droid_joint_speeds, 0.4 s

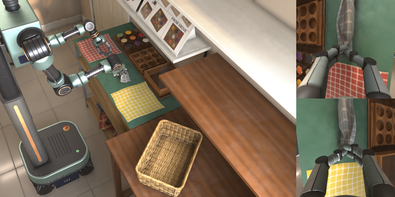R joints 8 -8 92 14 -80 -4, 539 -102 81, 33 37 -87, 93 0 36, 0, tips 0 -4 143, 12 1 143, -12 9 146. L joints 9 -8 91 15 -80 -4, 544 104 82, 33 -38 -86, -93 0 -36, 0, tips 0 5 143, 12 -3 144, -12 -8 146. Torso joints 800. Base. Camera -53 -1397 1484, 34 56 -76, 87 -50 3

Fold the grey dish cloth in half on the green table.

[-0.20, -0.01, 0.10, 0.02, 0.16, -0.09, 1.00, 0.000, 0.000, 0.000, 0.000, 0.000, 0.000, 0.000, 0.000, 0.000, -0.21, -0.02, 0.11, 0.00, 0.15, -0.09, 1.00, 0.000, 0.000, 0.000, 0.000, 0.000, 0.000, 0.000, 0.000, 0.000, 0.000, 0.000, 0.000, 0.000]
